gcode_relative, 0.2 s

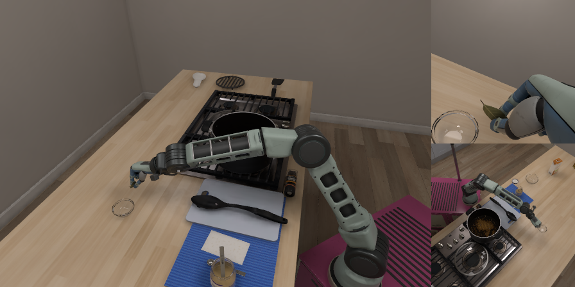R 920 -587 112, 45 -9 -89, 50 -80 33, 0, tips 13 33 105, 14 42 105, 5 37 58, -8 34 51, -18 34 46. Camera 984 215 823, -36 -72 -59, -89 46 -3

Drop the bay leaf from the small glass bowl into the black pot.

G91 G1 X-37.0 Y-5.6 Z25.5 A-5.4 B-3.2 C1.5 S0.5
